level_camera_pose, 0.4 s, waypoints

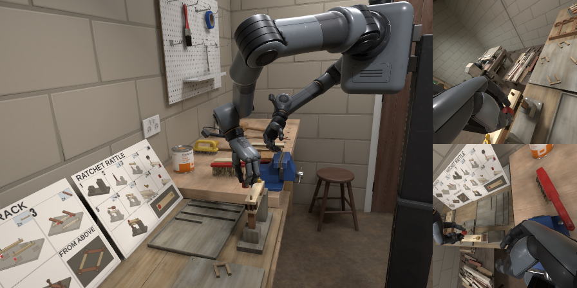R 224 329 1122, 12 29 -95, -67 73 14, 23, tips 17 27 123, 25 67 125, 6 67 124, -14 67 121. L 71 379 871, -1 100 0, -63 0 78, 13, tips 17 -32 123, 25 -61 124, 6 -62 125, -14 -43 57. Base. Camera 538, -1 28 96, 100 5 0
R556582531512529405433573514023t500500500i500500500m500500500r500500500 L518595468499600500437500578013t500500500i500500500m500500500r500500500 B500500500

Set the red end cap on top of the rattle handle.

R556582531512529405433573514024t500501500r500501500 L520594454500600499459501591000t500494498i500504499m500503498r500500499
